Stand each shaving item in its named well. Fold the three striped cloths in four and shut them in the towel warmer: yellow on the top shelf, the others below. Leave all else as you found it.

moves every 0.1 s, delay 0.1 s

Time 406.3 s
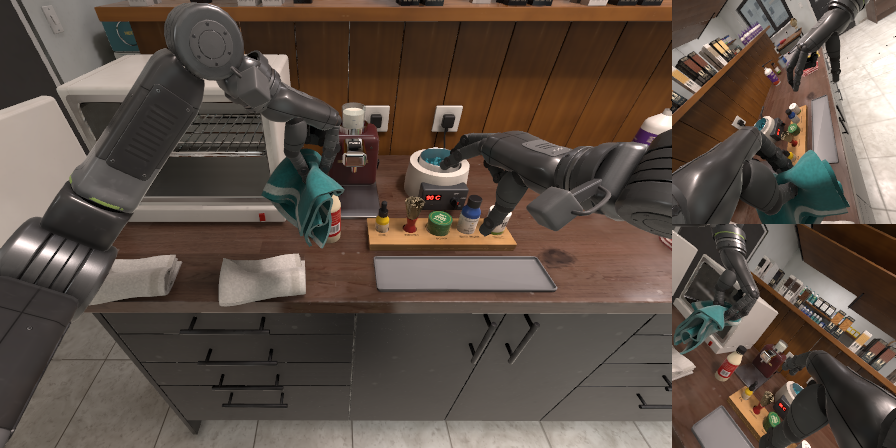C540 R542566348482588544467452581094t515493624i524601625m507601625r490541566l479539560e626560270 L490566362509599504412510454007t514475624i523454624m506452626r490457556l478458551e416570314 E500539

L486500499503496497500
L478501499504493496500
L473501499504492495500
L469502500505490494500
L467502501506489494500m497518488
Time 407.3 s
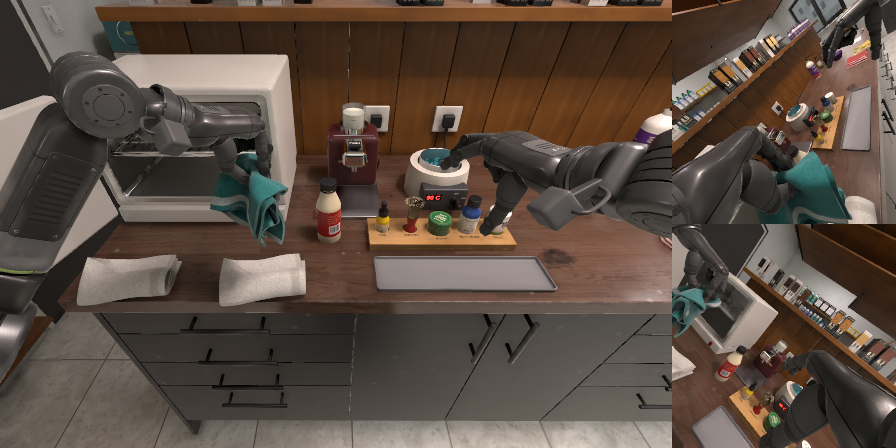C540 R543566348482588544467452581094t515493624i524601625m507601625r490541566l479539560e626560271 L464568363522594525432533434006t512474624i523454624m507451626r490457556l478458551e395582301 E500539

L466502500506489494500
L466502500506489494500
L466503501506489493500
L466503501507489494500
L467504501507489494500
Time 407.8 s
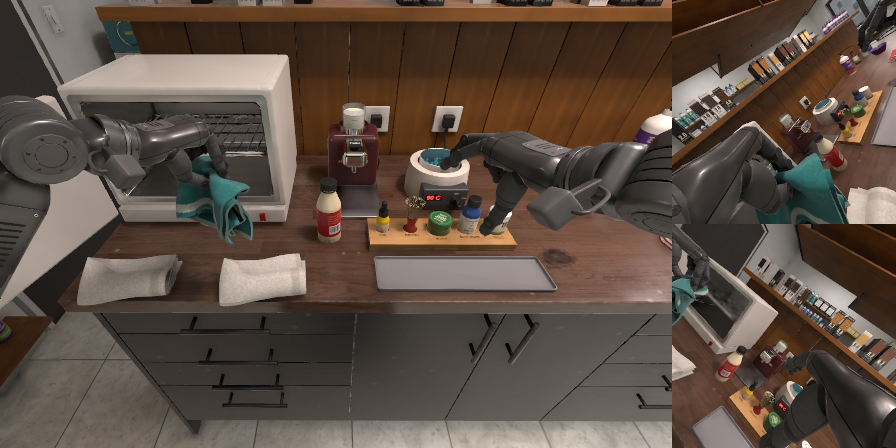C540 R543566348481588544467452581094t515493624i524601625m507601625r490541566l479539560e626560271 L447569365526588540451547427006t511473624i523454624m507450627r490457556l478458551e383589287 E500539

L466506502508489495500
L466508504509489496500
L466509505510490498500
L467509505510490498500
L467509505510490498500
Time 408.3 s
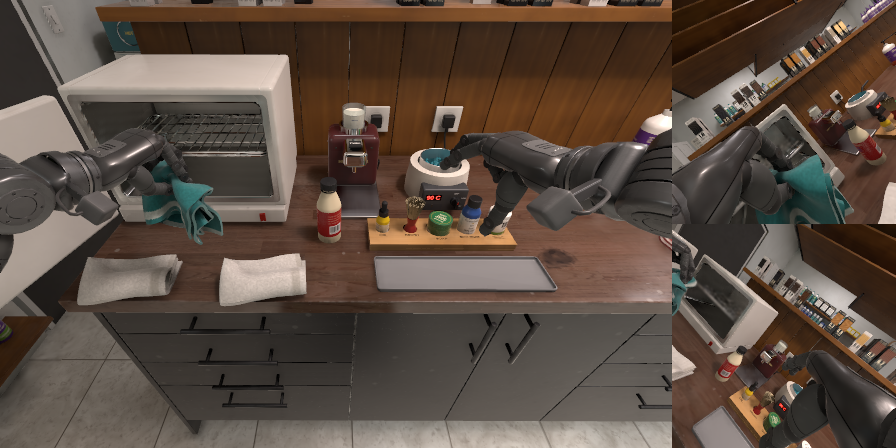C539 R543566348482588544467452581094t515493624i524601625m507601625r490541566l479539560e626560271 L430573368522579557468561428006t510473624i523454624m507450627r490457556l478458551e376595272 E500539

L467509506510489497500
L466509506510489497500
L466509506510490497500
L466509506510490498500t509465486
L467509506510490498500
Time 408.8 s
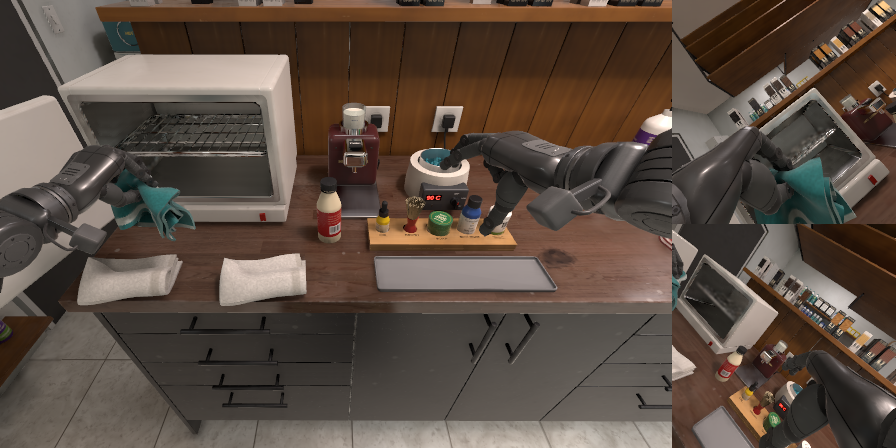C539 R543566348482588544467452581094t515493624i524601625m507601625r490541566l479539560e626560271 L412577371514567573484575435005t509472623i523454624m508449628r490457556l478458551e375602259 E500539

L467510506510489498500
L468509506510489497500
L472508506508491498500
L477507505507493498500
L483504503505494499500
